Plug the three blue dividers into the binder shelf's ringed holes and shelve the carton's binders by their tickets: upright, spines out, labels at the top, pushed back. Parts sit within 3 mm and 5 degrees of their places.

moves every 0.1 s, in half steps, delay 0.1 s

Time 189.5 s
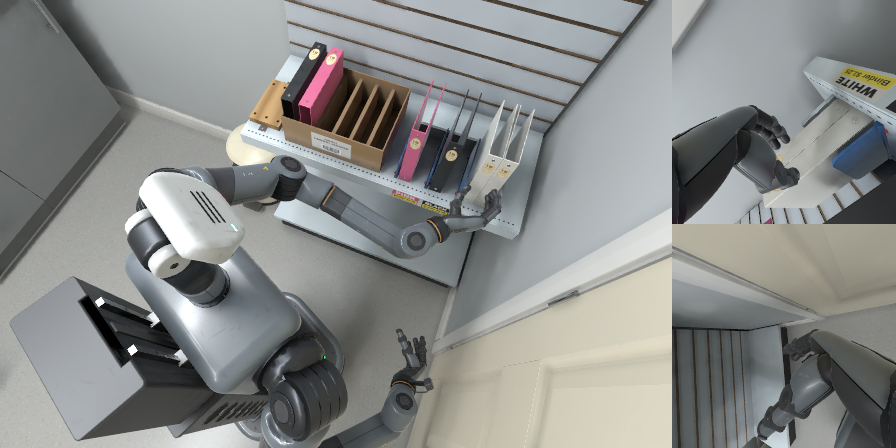C565 R551784291491516598559580492096t517487622i529606623m506607625r482607621e466721214 L585706366541492591409496541040t517480623i526424625m506423624r485424621e467701374

L442412518471496508500e471496539
L437408536467496508500t500503500e469492540
L434414543466496510500
L429426552467496512500
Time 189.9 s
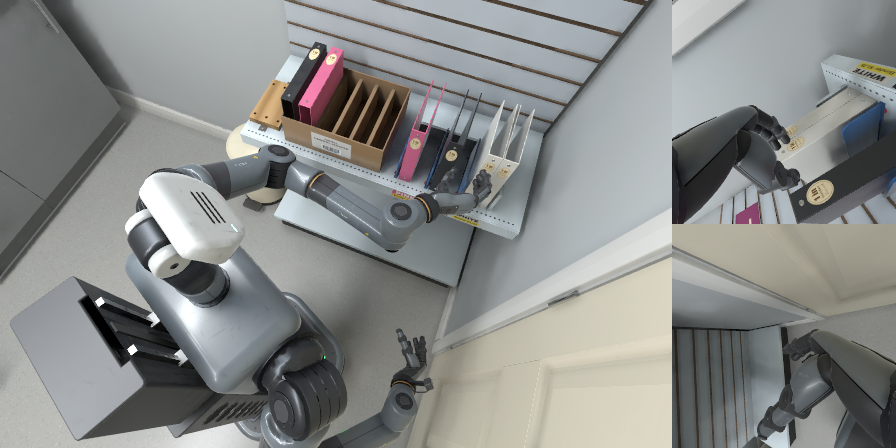C565 R551784291491516598559580492096t517487622i529606623m506607625r482607621e466721214 L572689370540514591409499541040t517482623i526425625m506425624r485424621e460701383

L423438560467496512500
L419448567467498512500
L418456570469498513500
L418462570469498513500
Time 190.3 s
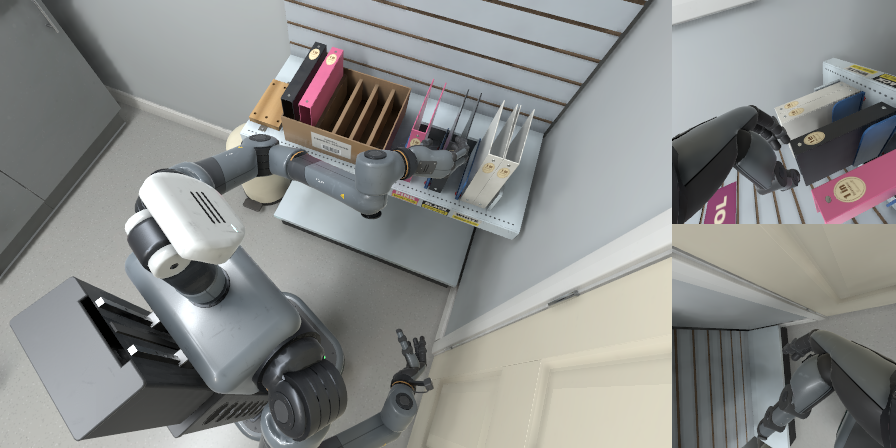C565 R551784291491516598559580492096t517487622i529606623m506607625r482607621e466721214 L555677383537539584408500540041t517482623i526425625m506425624r485424621e451700390

L418462570469498513500
L419464571469498513500
L419464571469498513500
L419470576469500513500
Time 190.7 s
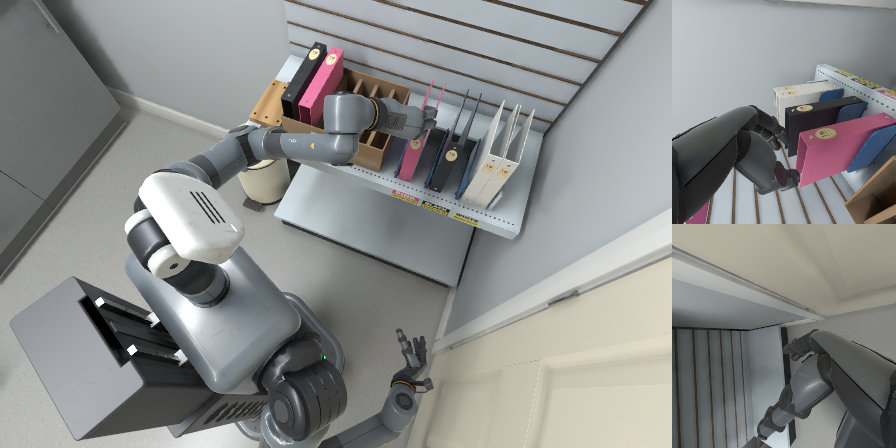C565 R551784291491516598559580492096t517487622i529606623m506607625r482607621e466721214 L537671398531561573408500539041t517482623i526425625m506425624r485424621e441699396

L420478579467500512500
L423486582466500514500
L426492586468500515500
L429502587468502515500
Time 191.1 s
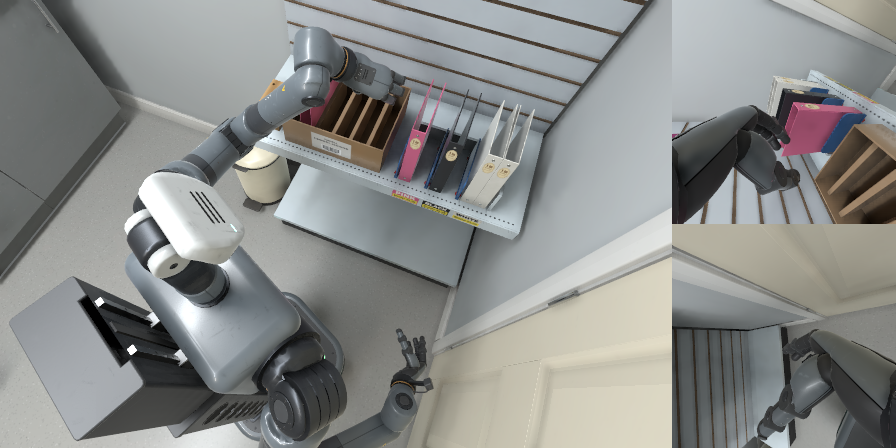C565 R551784291491516598559580492096t517487622i529606623m506607625r482607621e466721214 L520667414524579556408500540041t517482623i526425625m506425624r485424621e433697400

L431508588465502516500e457470523
L432512591465502516500e442450531
L432512591468502515500e440442530
L433512589468502515500e443436525
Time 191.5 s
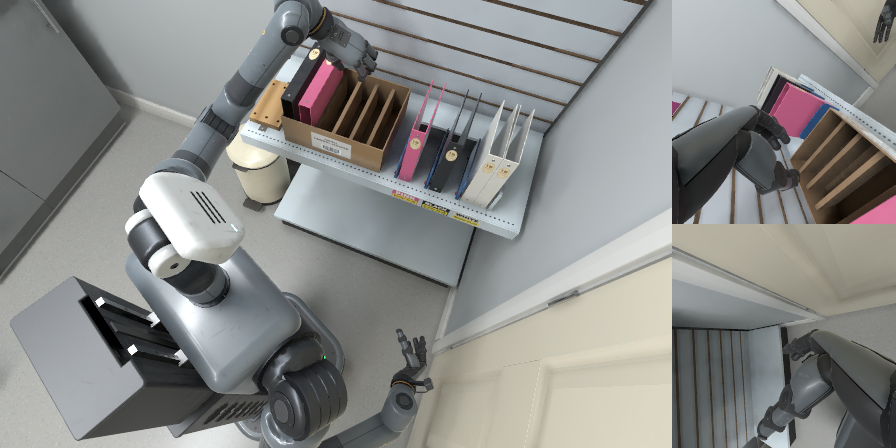C565 R551784291491516598559580492096t517487622i529606623m506607625r482607621e466721214 L505669433515593534409499542041t517482623i526425625m506425624r485424621e424690405

L434514587468502515500e461434520
L441530578471502512500e471450512
L452546565476502508500e483470507
L471554539486500506500e485496499
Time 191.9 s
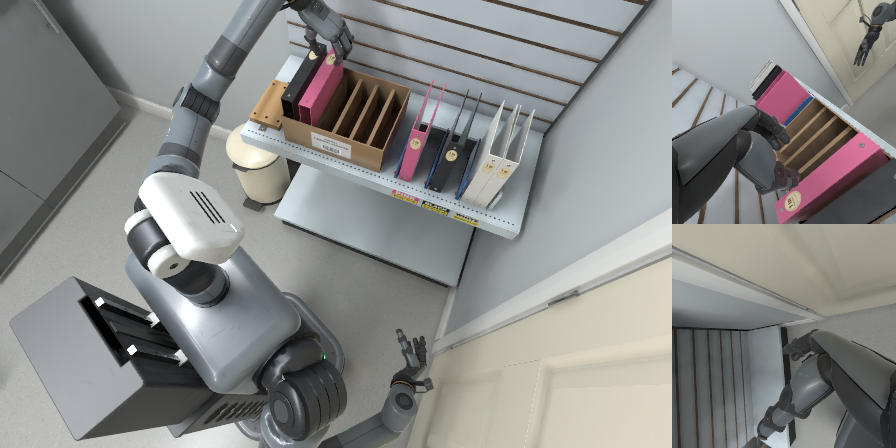C565 R551784291491516598559580492096t517487622i529606623m506607625r482607621e466721214 L492675450506599512410500544041t517482623i526425625m506425624r485424621e415678409

L491548513
L500534500
L501516498
hold
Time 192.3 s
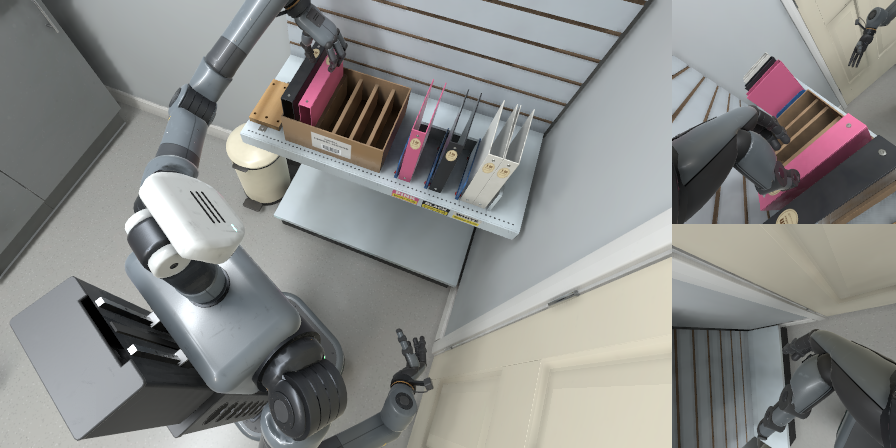C565 R551784291491516598559580492096t517487622i529606623m506607625r482607621e466721214 L489684453504600507410500544041t517482623i526425625m506425624r485424621e413679409

L500502500
hold
hold
L500520500
L500538500
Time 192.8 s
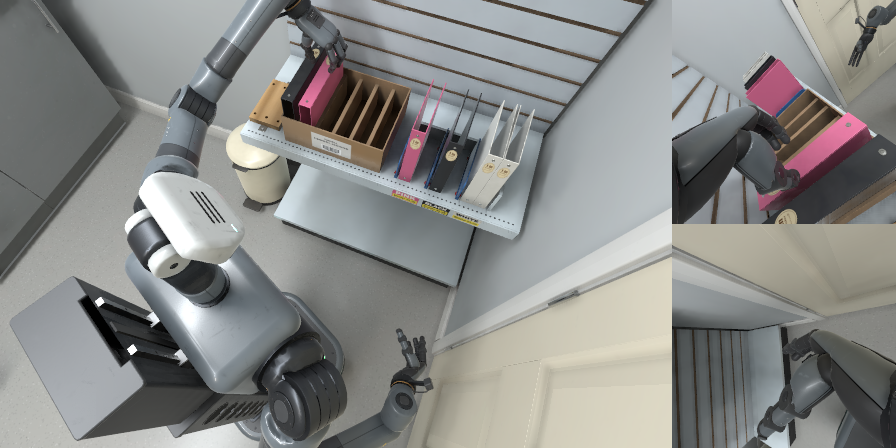C565 R551784291491516598559580492096t517487622i529606623m506607625r482607621e466721214 L489684453504600508410500544041t517482623i526425625m506425624r485424621e413679409

L500548500
L500546500
L501538498
L501528498
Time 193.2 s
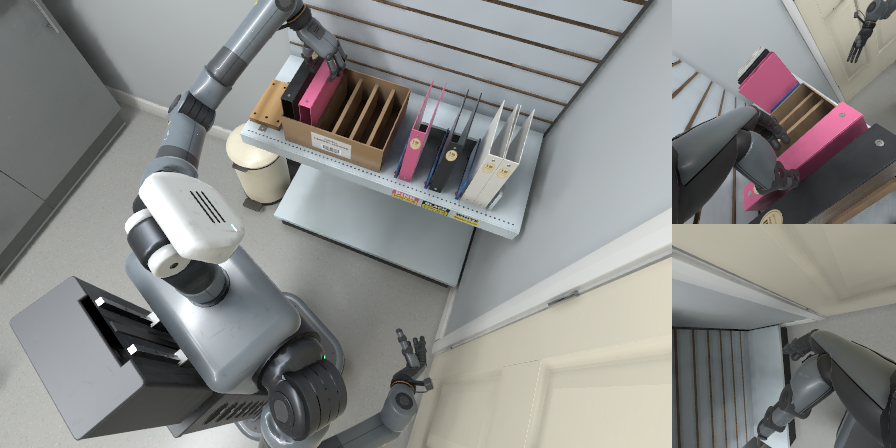C565 R551784291491517598559580492096t517487622i529606623m506607625r482607621e466721214 L489693453504600508410500544041t517482623i526425625m506425624r485424621e411683407

L501518498
hold
hold
Lt500501501
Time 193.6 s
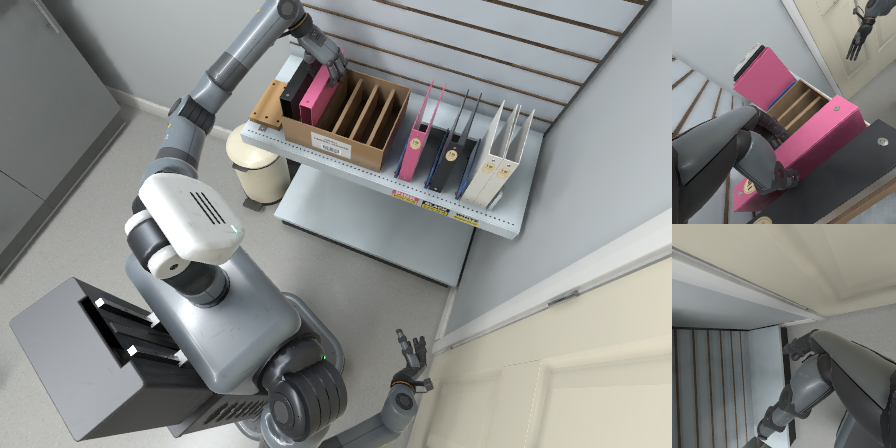C565 R551784291491516598559580492096t517487622i529606623m506607625r482607621e466721214 L490697453503600508410500544040t516481623i526425625m506425624r485424621e410685407

Li500503500m500502500r500503500
Li499508500m500508500r501509500
Lt501496499i500501500m500500501r500505500
Lt502485497i500505499m500501500r500503500
Lt503472492i499511496m500503498
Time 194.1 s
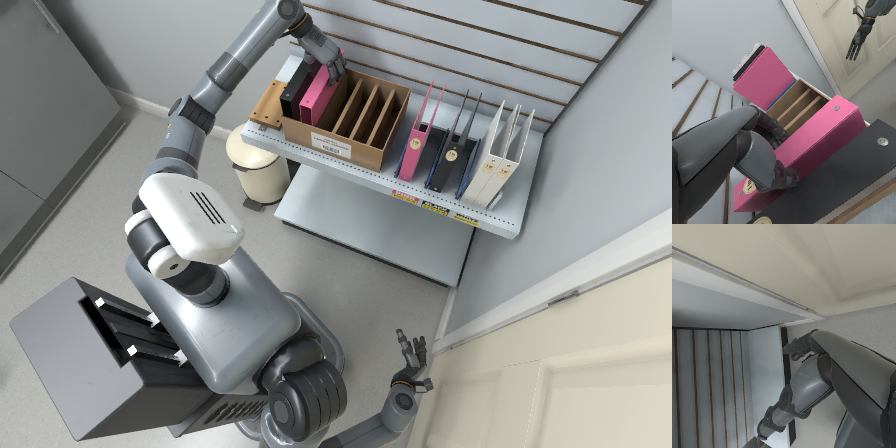C565 R551784291491516598559580492096t517487622i529606623m506607625r482607621e466721214 L490697453503600508410499544035t516480624i526429625m506428625r485431621e410685407

Lt504465488i499518495m500508497
L500496500i499519494r501507498
L500478500t504466488i498522494m500510498
L500454500m500510497
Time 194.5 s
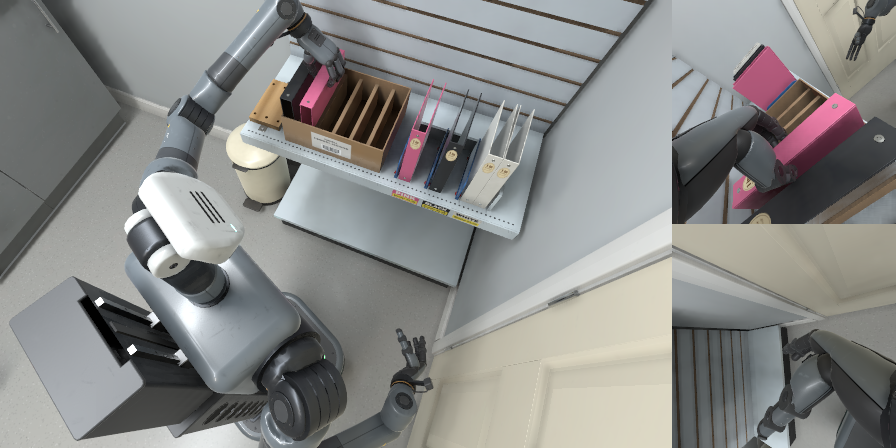C565 R551784291491516598559580492096t517487622i529606623m506607625r482607621e466721214 L489697453503600508410500544030t517475623i526428624m506429624r485430621e410685407

L500422500t504466487
L501398498501500498500
L504388493506502496500
L507392486512500495500
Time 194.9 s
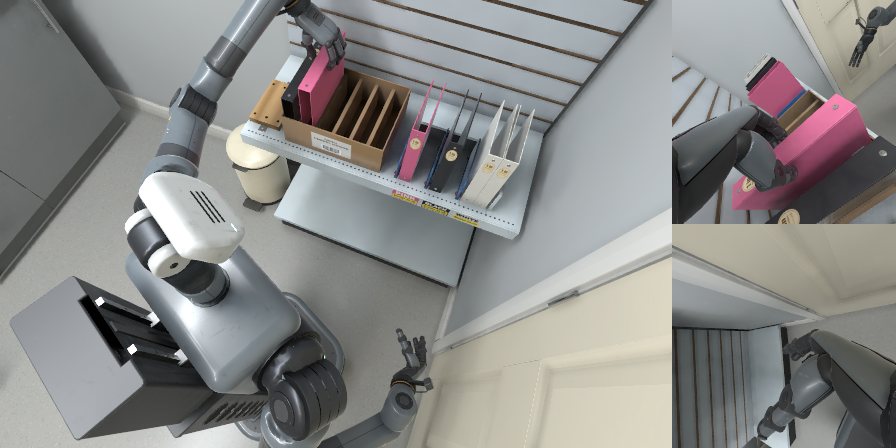C565 R551784291491517598559580492096t517487622i529606623m506607625r482607621e466721214 L489679453504600508410500544030t517476623i526429625m506429624r485431621e413678409

L515410474522500491500
L525430463530500488500
L528446458534500486500
L529452456535500484500
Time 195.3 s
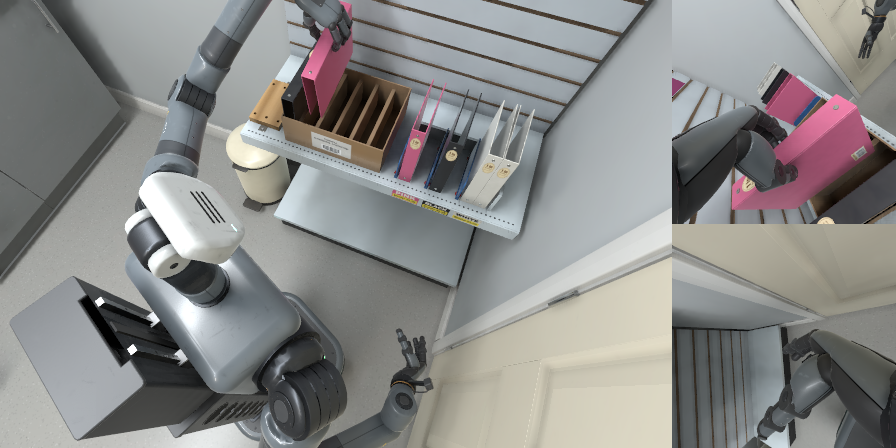C565 R551784291491516598559580492096t517487622i529606623m506607625r482607621e466721214 L494662447511596526410498544030t516476623i526429625m506430624r485431621e414673410

L529454456535500484500
L531456457534500486500
L532460458534500486500
L534464459534500486500
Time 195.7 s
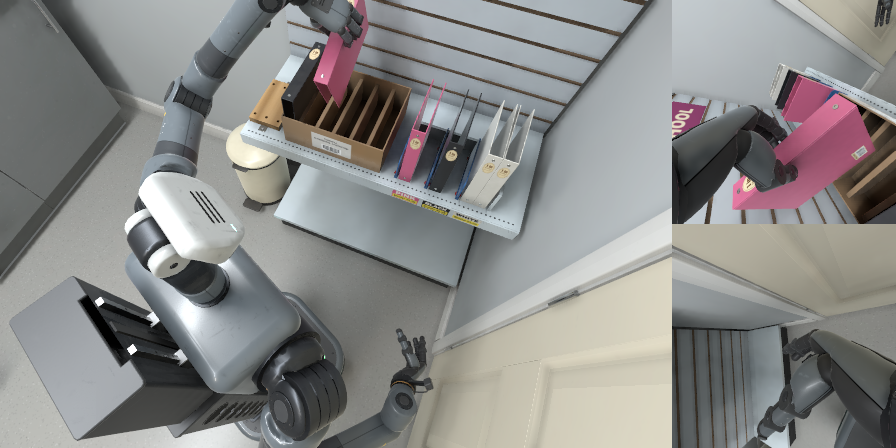C565 R551784291491516598559580492096t517487622i529606623m506607625r482607621e466721214 L500652439521584550410497543030t517476623i526429625m506430624r485431621e412673410

L535468457535500484500
L538472456535500484500
L539478457534500486500
L543482459534500486500
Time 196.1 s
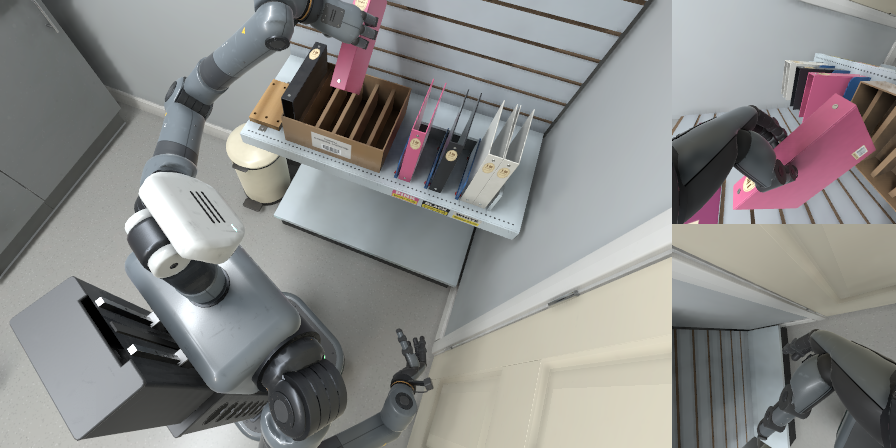C565 R551784291491517598559580492096t517487622i529606623m506607625r482607621e466721214 L508645431529566569409496542030t517476623i526429625m506430624r485431621e412674410

L545488460536500487500
L546492458537500485500
L548498459537502485500
L550502458536502487500
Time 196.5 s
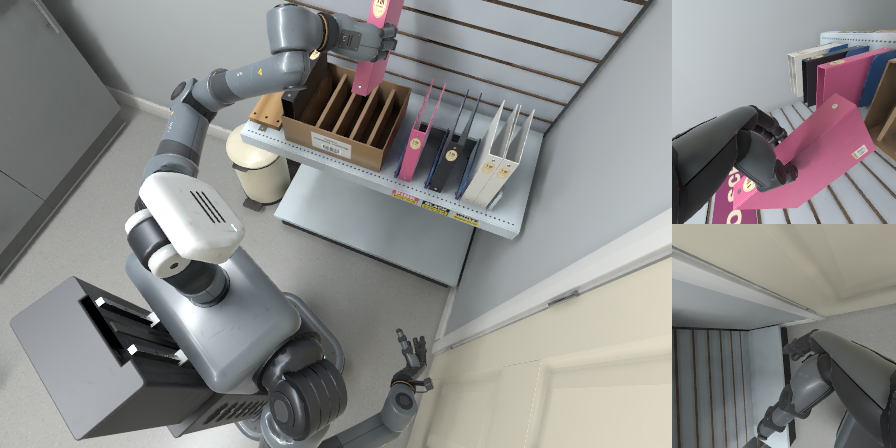C565 R551784291491517598559580492096t517487622i529606623m506607625r482607621e466721214 L518641422535542584409495541030t517476623i526429625m506430624r485431621e415675410

L552504459534500486500
L556504459535500484500
L563506455537500485500
L568508454537500485500
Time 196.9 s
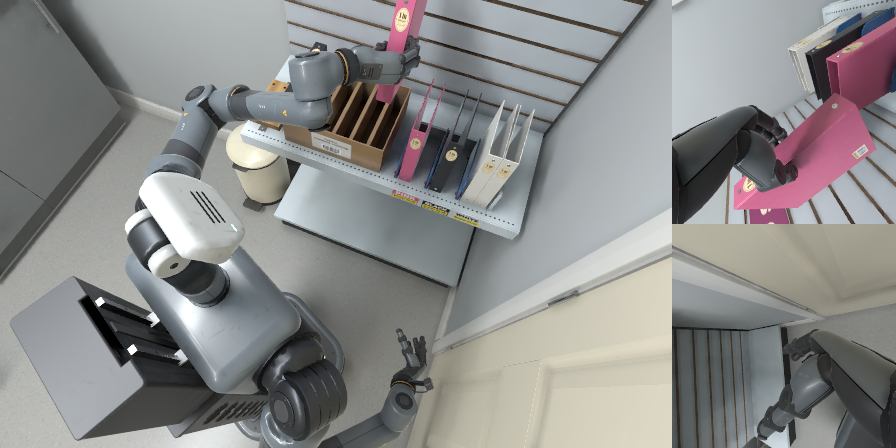C565 R551784291491517598559580492096t517487622i529606623m506607625r482607621e466721214 L530642413539516591408495540030t517476623i526429625m506430624r485431621e421679409

L582510449533500488500
L592512446528500489500
L594514447520502492500
L587522452514502494500
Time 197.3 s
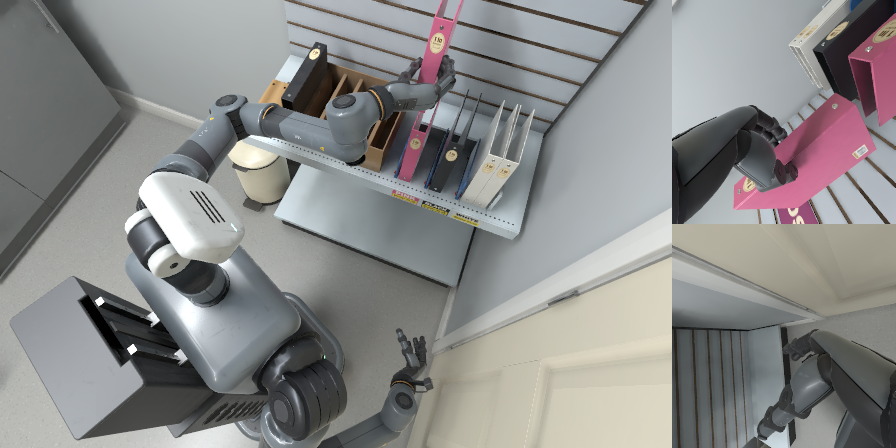C565 R551784291491517598559580492096t517487622i529606623m506607625r482607621e466721214 L548643402539493592408495538030t517476623i526429625m506430624r485431621e436683405

L556530468
L527536487505500498500
L505530498
L499516502
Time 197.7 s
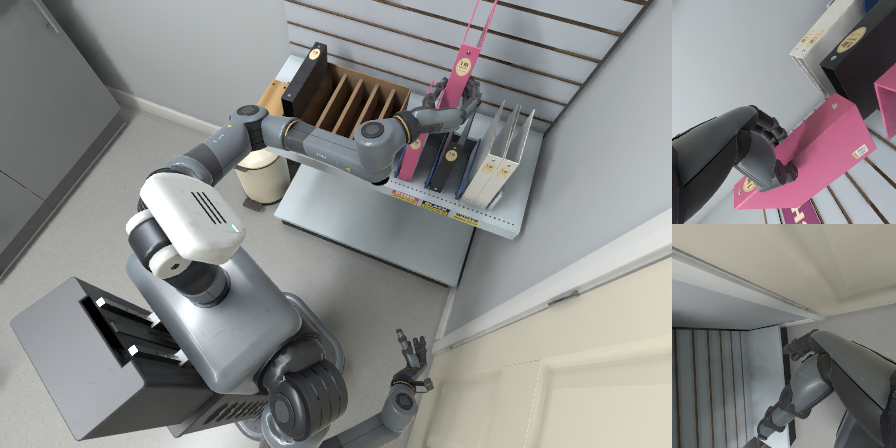C565 R551784291491517598559580492096t517487622i529606623m506607625r482607621e466721214 L559650396539487591408495538030t517476623i526429625m506430624r485431621e447686400

L499504502
hold
hold
hold
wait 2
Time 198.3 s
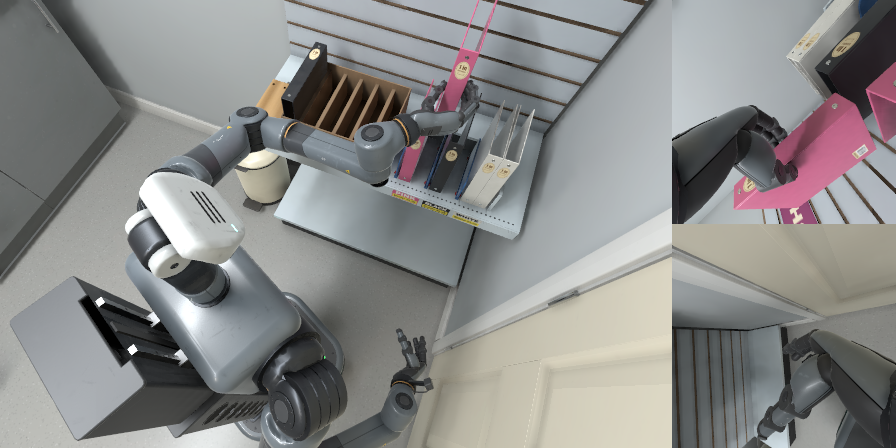C565 R551784291491517598559580492096t517487622i529606623m506607625r482607621e466721214 L559651397539487591408495538030t517476623i526429625m506430624r485431621e446687400

L494510490497502501500
L489524481495504502500
L486544475
L486560470500502500500
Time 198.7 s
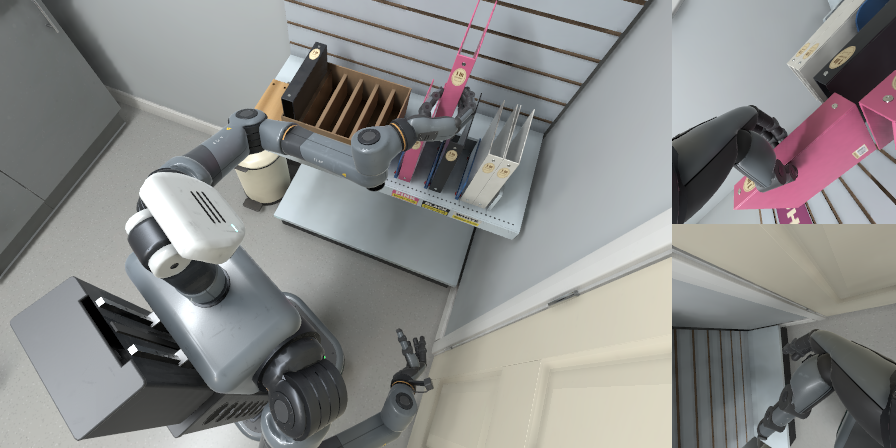C565 R551784291491516598559580492096t517487622i529606623m506607625r482607621e466721214 L558655394540490591409495540030t517476623i526429625m506430624r485431621e445688400

L487574469
L487576469e481536488
L489582472e481534488
L490584479
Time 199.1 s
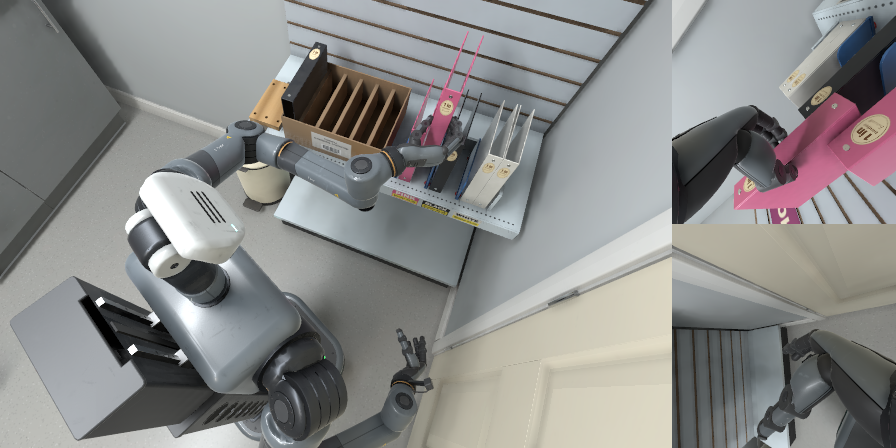C565 R551784291491516598559580492096t517487622i529606623m506607625r482607621e466721214 L555671388541490591409495541030t517476623i526429625m506430624r485431621e442696398

L495588488
L499592497
L502594501501500498500
L501592503e482524487
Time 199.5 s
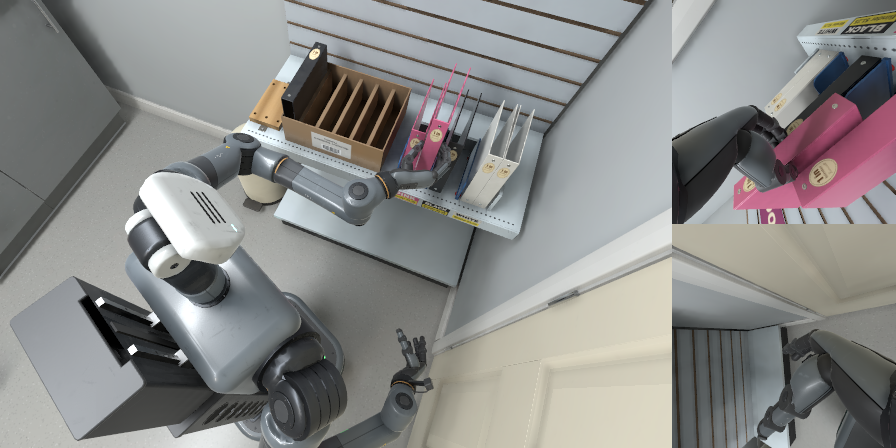C565 R551784291491517598559580492096t517487622i529606623m506607625r482607621e466721214 L554690386541490591409495541030t517476623i526429625m506430624r485431621e437704394

L499582502e487516491
L499566502
L499548502
L499532502
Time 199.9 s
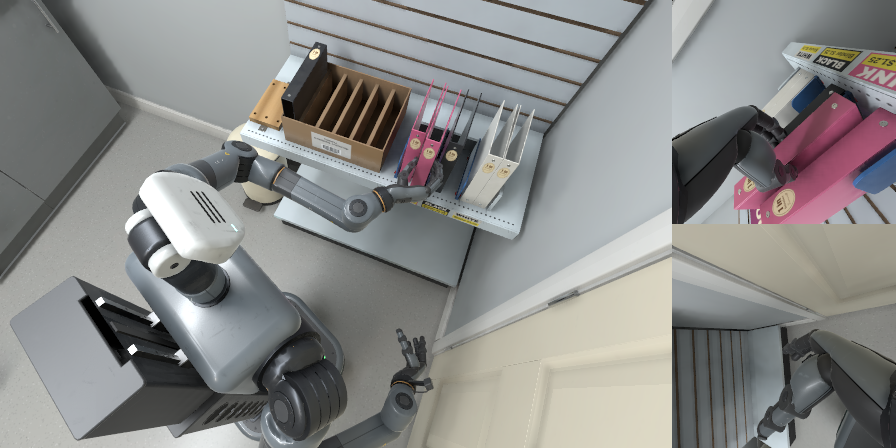C565 R551784291491517598559580492096t517487622i529606623m506607625r482607621e466721214 L554706386541490591409496541030t517476623i526429625m506430624r485431621e434709392

L500520500
L500514500
L500506500
hold
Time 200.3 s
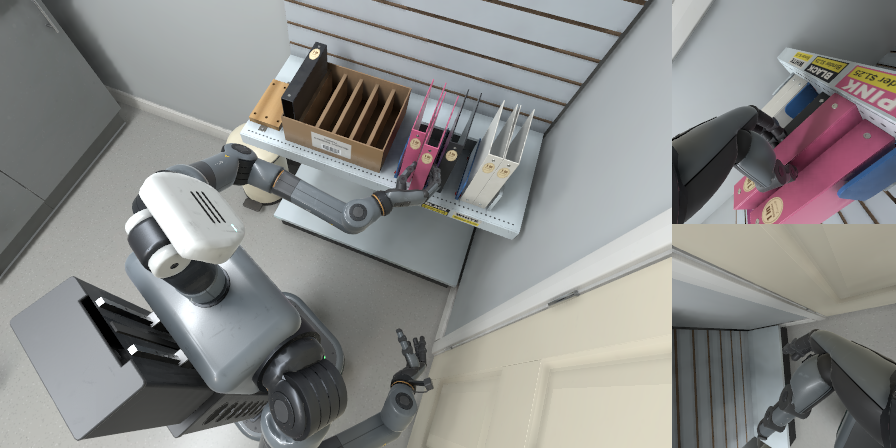C565 R551784291491516598559580492096t517487622i529606623m506607625r482607621e466721214 L554710387541490591409496541030t516476623i526429625m506430624r485431621e433710390

hold
L500502500t502482495i499511497m500504499r500503499
Lt501500500i500501500m500501500r500501500
Lt500501500i500499500m500499500r500499500
Lt500501500i500498500m500498500r500498500
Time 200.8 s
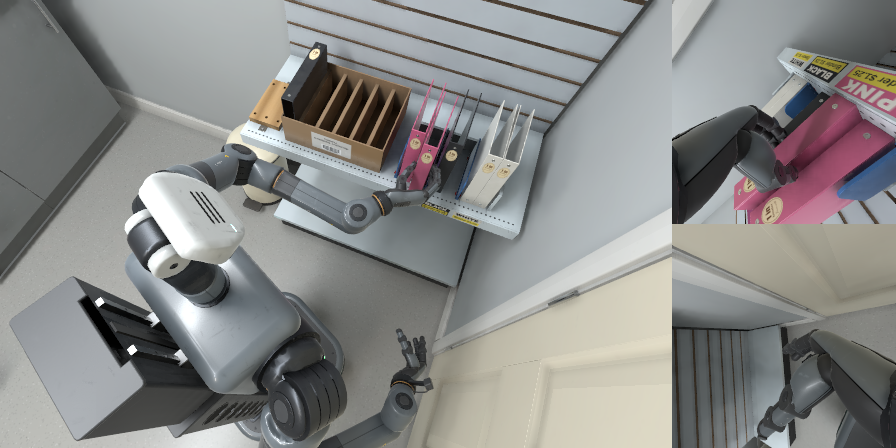C565 R551784291491516598559580492096t517487622i529606623m506607625r482607621e466721214 L554711387541489591409496541033t517478623i526429625m506429624r485430621e433710390

Lt500501500i500497500m500497500r500497500
Lt500501500i500497500m500497500r500497500
Lt500508500i501493500m500493500r499493500
Lt500507500i500495500m500495500
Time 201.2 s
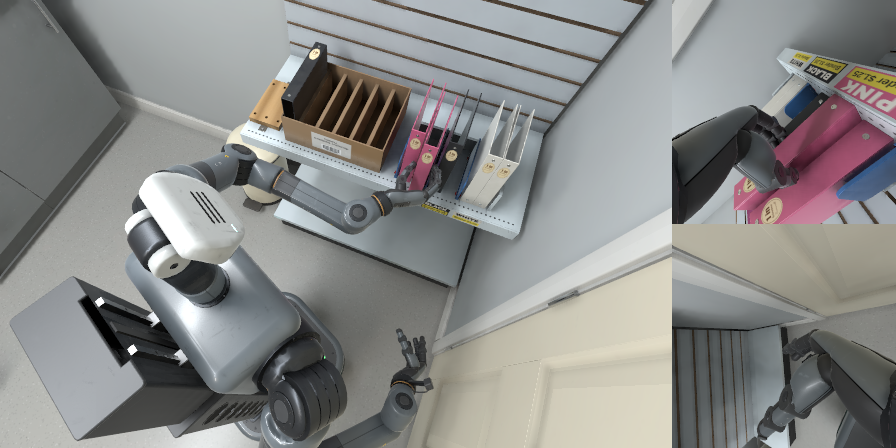C565 R551784291491516598559580492096t517487622i529606623m506607625r482607621e466721214 L554711386541489591409496541038t516480623i526425625m506426624r485427621e433710390

Lt500505500i500497500
hold
L496498494
L492498480
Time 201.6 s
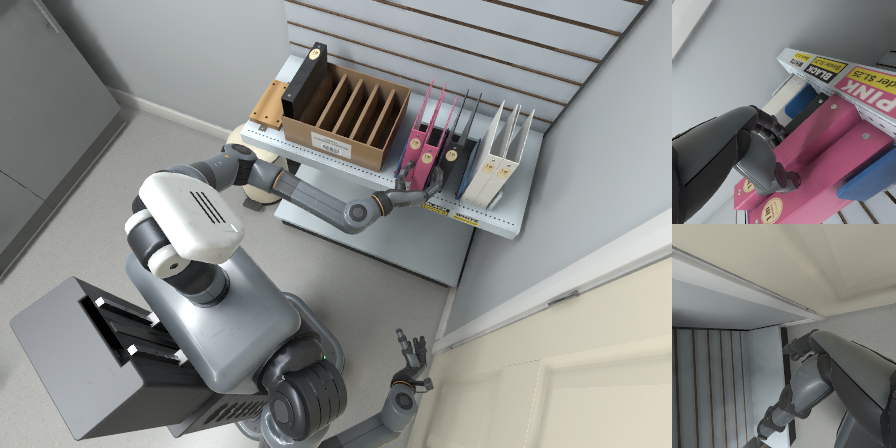C565 R551784291491516598559580492096t517487622i529606623m506607625r482607621e466721214 L554711386541489591409496541048t516486623i526421625m506421624r485422621e433710390

L486498470
L482498469
L472498484t501499500
L460500504
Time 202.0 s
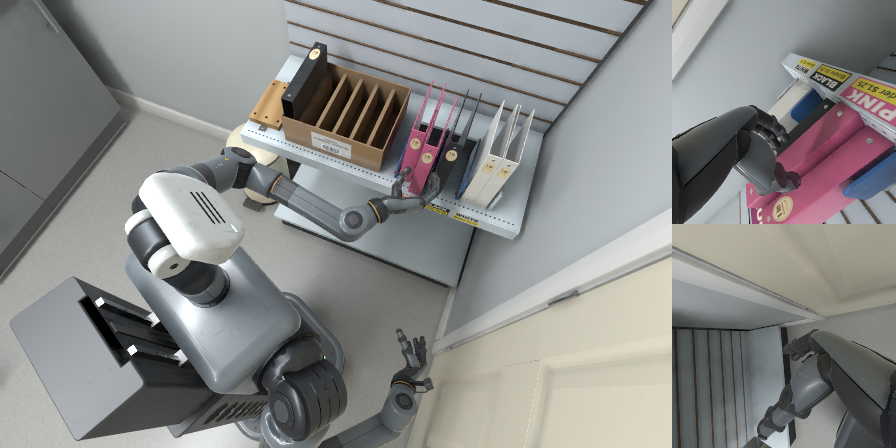C565 R551784291491516598559580492096t517487622i529606623m506607625r482607621e466721214 L551710381541490591409496541048t516486623i526421625m506421624r485422621e433712389

L462500521
L485500530
L503500535e493484514
L512500535e502484514
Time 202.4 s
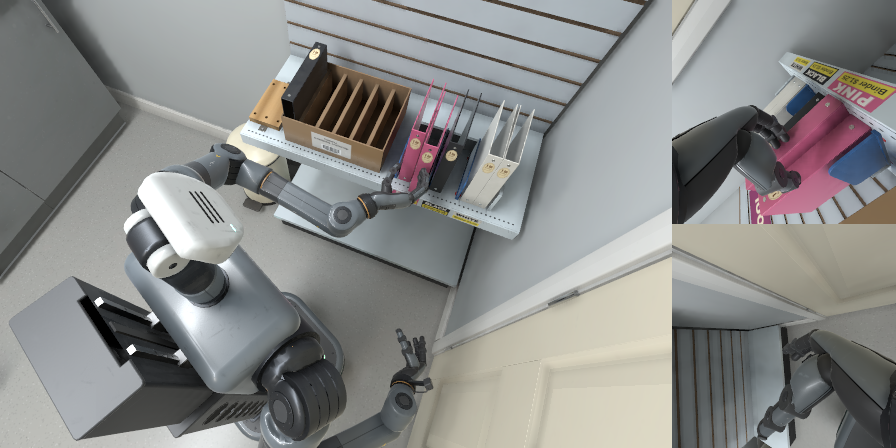C565 R551784291491516598559580492096t517487622i529606623m506607625r482607621e466721214 L546710385541489591409496541047t517485623i526421625m506421624r485422621e426711391

L512500530
L509500522
L507498513
L504500506
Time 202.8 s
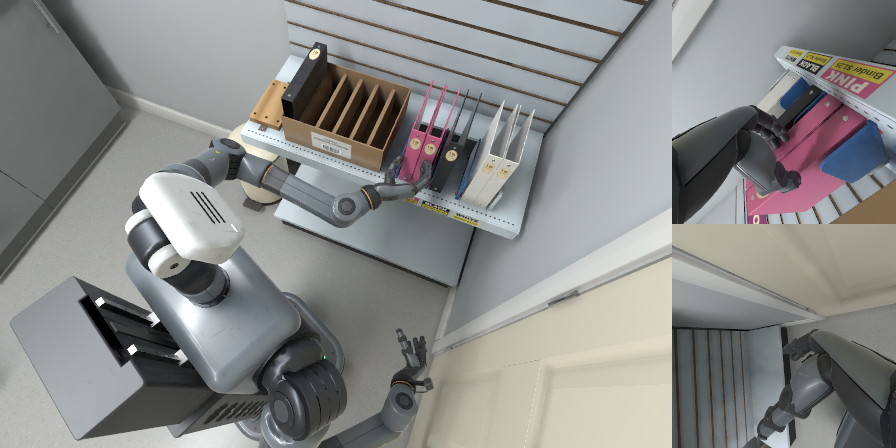C565 R551784291491516598559580492096t517487622i529606623m506607625r482607621e466721214 L548710391541489591409496541047t517485623i526421625m506421624r485422621e426709393

hold
hold
Li500501500
hold
hold
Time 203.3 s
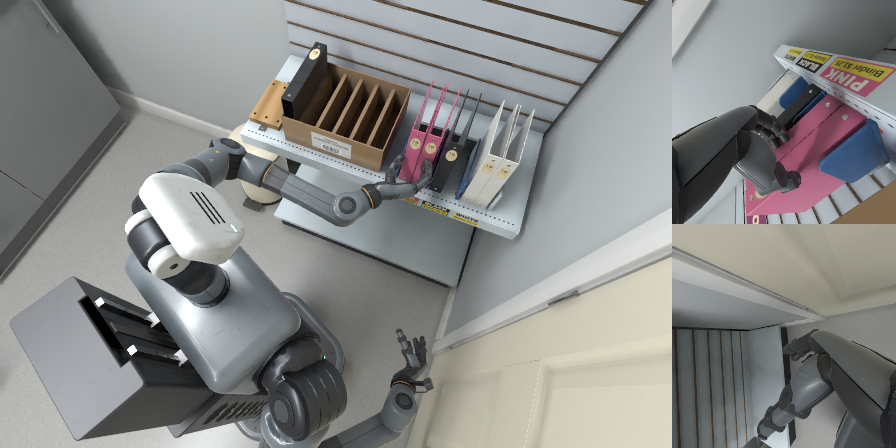C565 R551784291491516598559580492096t517487622i529606623m506607625r482607621e466721214 L548710391541489591409496541047t517485623i526422625m506421624r485422621e426709394

hold
hold
L491498482t500499500i500501500r500503500
L482490464t500491499i500505500m500502500
L471468456492500503500t501480496i499511498m500505499
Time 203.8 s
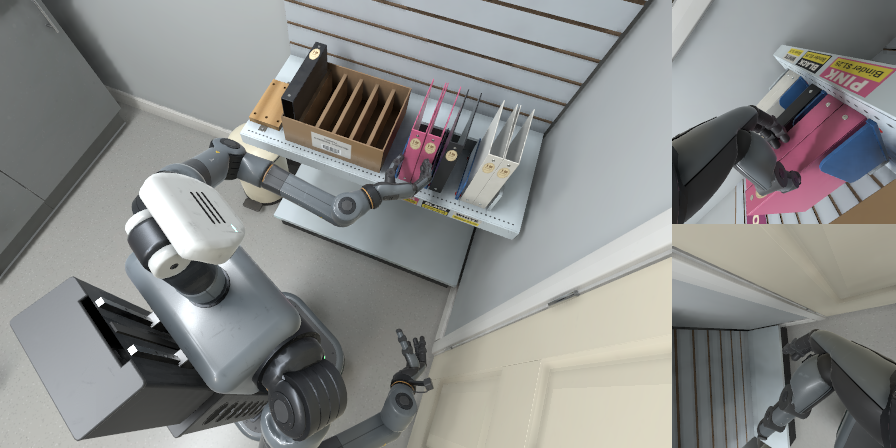C565 R551784291491517598559580492096t517487622i529606623m506607625r482607621e466721214 L547710390541489591409496541046t517485623i526422625m506421624r485422621e426709393

L460442464484498505500t502470492i499517496m500509498
L454418490475496505500t500502501i500499500m500500501e484484514
L452404516469496509500t499515503i501492502m500498501
L450404533465496512500
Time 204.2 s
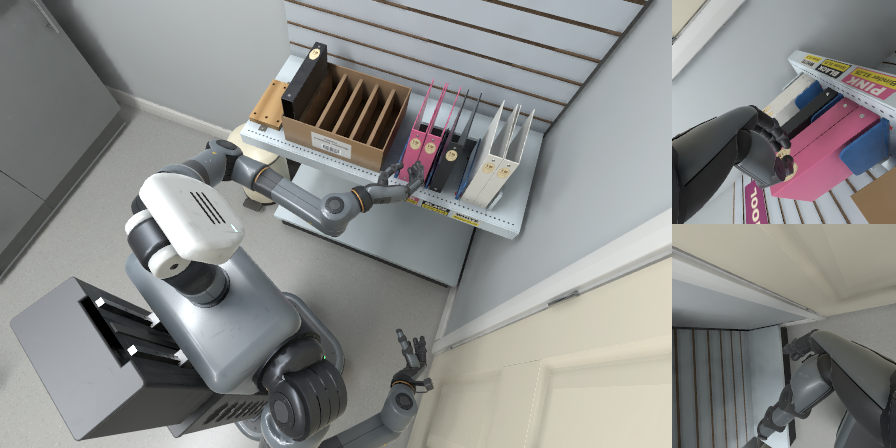C565 R551784291491516598559580492096t517487622i529606623m506607625r482607621e466721214 L539700384540501592409497540014t518462619i525435622m506428623r485424621e423709394

L446414540465498512500
L443426547463498511500
L439438554464498513500
L437448562464498513500
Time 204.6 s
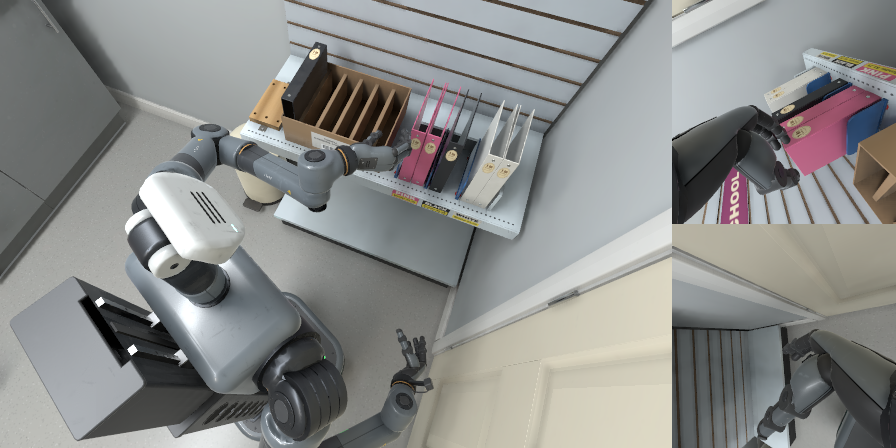C565 R551784291491516598559580492096t517487622i529606623m506607625r482607621e466721214 L528682392538528588408500539040t517481623i526425625m506424624r485424621e417700400

L435456566464498513500
L435458566463500515500
L437460567463500515500
L438466570463500515500
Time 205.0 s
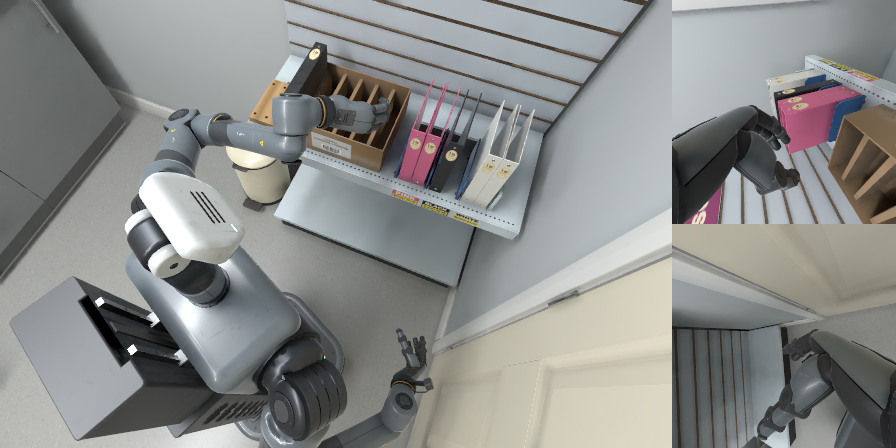C565 R551784291491516598559580492096t517487622i529606623m506607625r482607621e466721214 L514673405533553578408500539041t517482623i526425625m506424624r485424621e405691404

L442474571463500515500
L443480574466500514500e484486501
L446488576466500514500e496488503
L450496578463502515500
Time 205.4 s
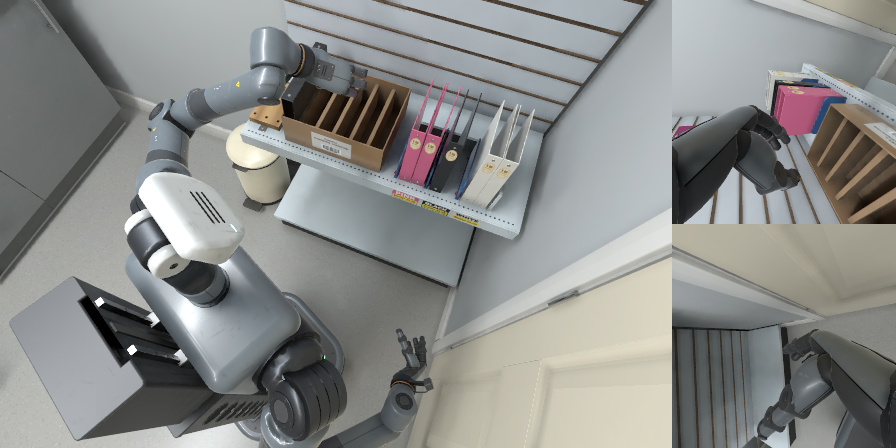C565 R551784291491516598559580492096t517487622i529606623m506607625r482607621e466721214 L501668420526575561408500540041t517482623i526425625m506424624r485424621e398686404

L452502579465502516500
L453508579465502516500
L454512582465502516500
L456514583468502515500
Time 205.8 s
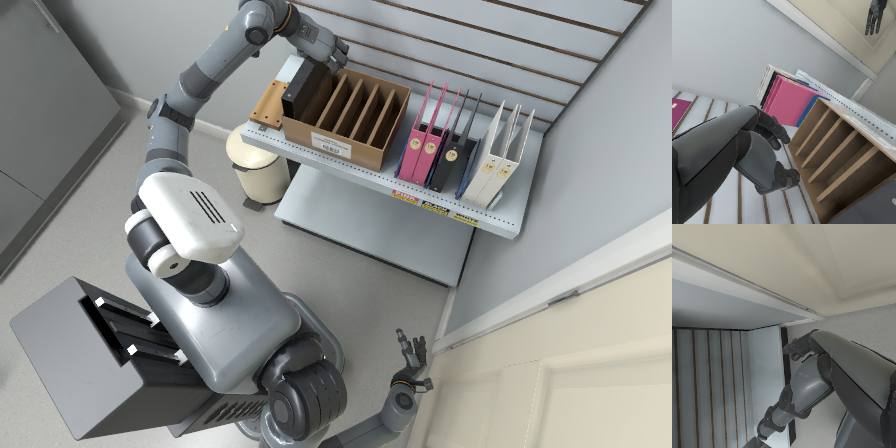C565 R551784291491516598559580492096t517487622i529606623m506607625r482607621e466721214 L490669437517591539409500541041t517482623i526425625m506424624r485424621e399682406

L457518581468502515500
L460532576470502514500
L464546567473502513500e525476508
L479554541485500508500e501486503
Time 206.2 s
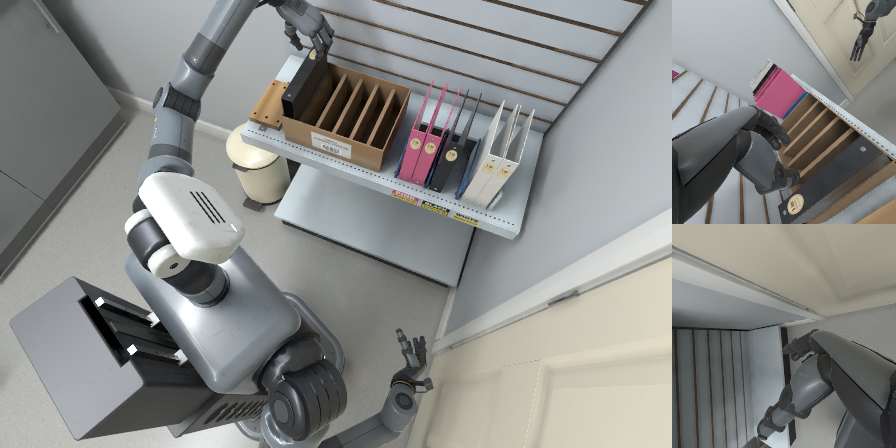C565 R551784291491516598559580492096t517487622i529606623m506607625r482607621e466721214 L480673453508599515410500544041t517482623i526425625m506424624r485424621e405676408

L492550516e483498498
L497534501e485512495
L499516497500500500500e495508497
hold
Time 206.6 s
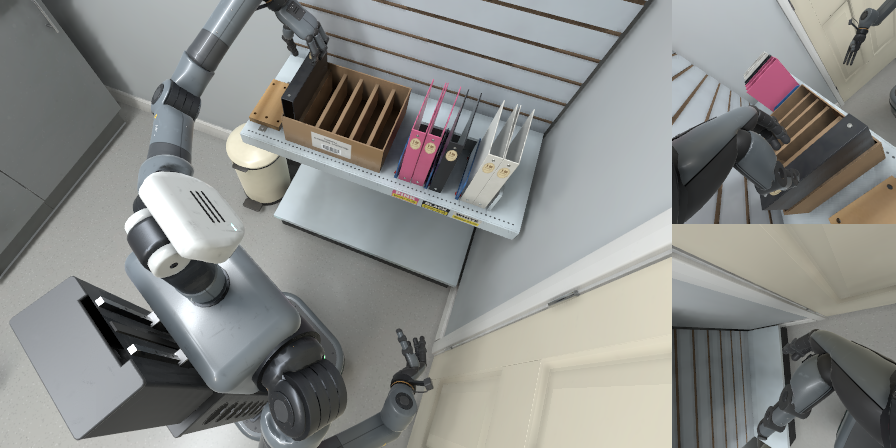C565 R551784291491517598559580492096t517487622i529606623m506607625r482607621e466721214 L477683458504600508410500544041t517482623i526425625m506424624r485424621e404675408

hold
L500502500
hold
L500502500
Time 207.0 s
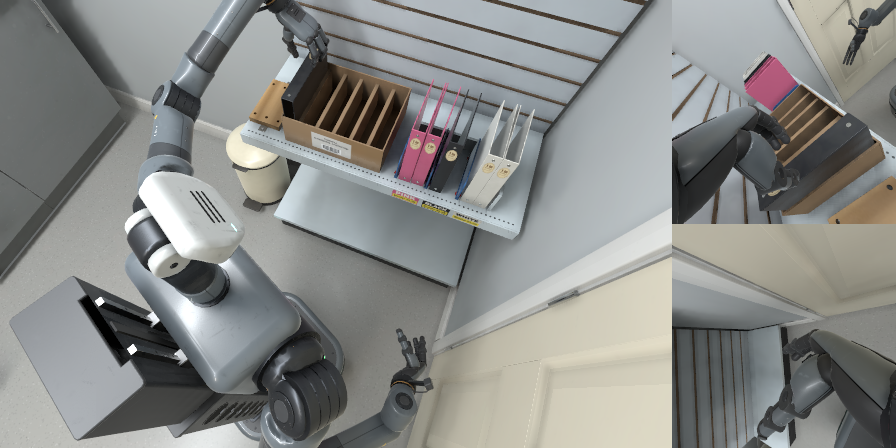C565 R551784291491517598559580492096t517487622i529606623m506607625r482607621e466721214 L477684458504600508410500544041t517482623i526425625m506424624r485424621e404675408

L500518500
L500536500
L500546500
L498546499
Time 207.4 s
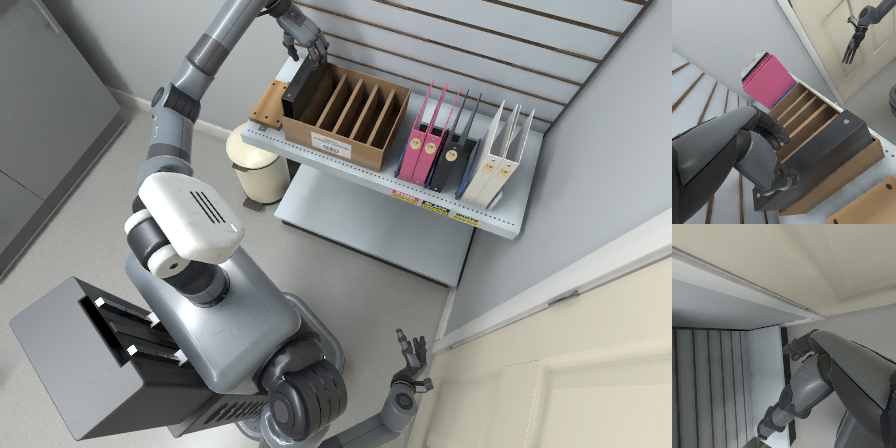C565 R551784291491516598559580492096t517487622i529606623m506607625r482607621e466721214 L477688458504600508410500544041t517482623i526425625m506424624r485424621e403677408

L500540500502500501500
L503528499
L503516499
hold
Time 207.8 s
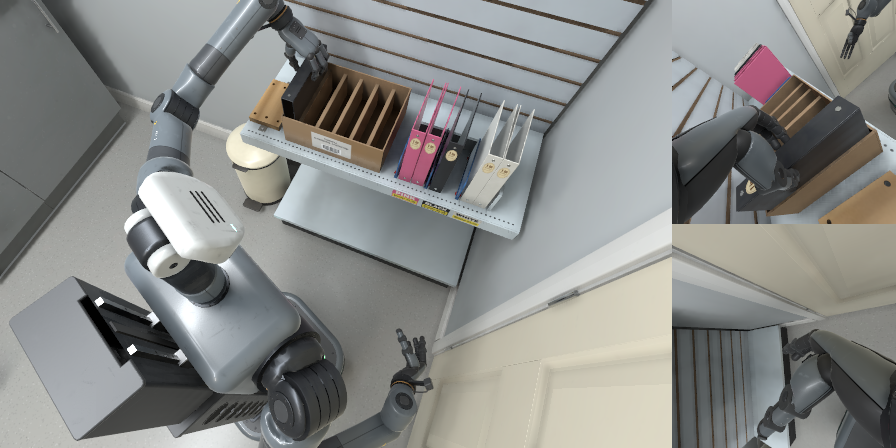C565 R551784291491516598559580492096t517487622i529606623m506607625r482607621e466721214 L477696458503600508410500544041t517482623i526425625m506424624r485424621e402681406

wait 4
L500498500
hold
hold
hold
Lt500495500i499505500m500505500r501506500
Lm500511500r501510500
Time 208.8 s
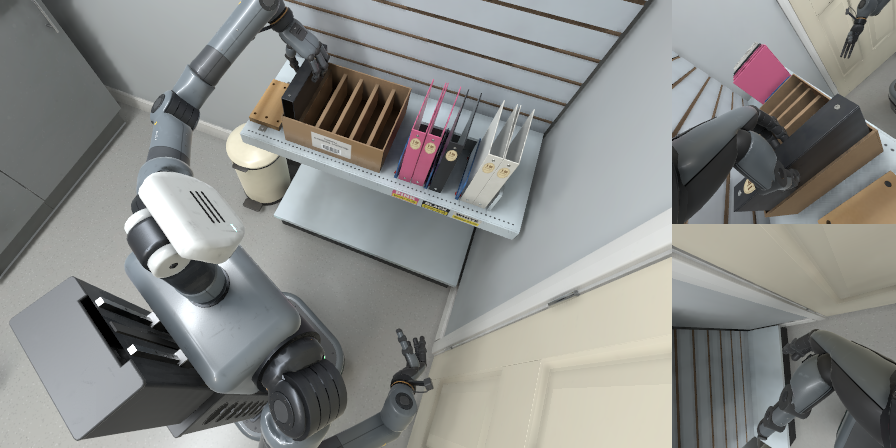C565 R551784291491516598559580492096t517487622i529606623m506607625r482607621e466721214 L478697458504600508410500544041t517482623i526425625m506424624r485425621e402681406

Lt500495500i499505500m500510500r500505500
Lt500501500i500501500m500502500r500505500
Lt501485497i499507498m500501499
Lt503471492i499514496m500504497
Lt504461486i498520493m500509496r500506498
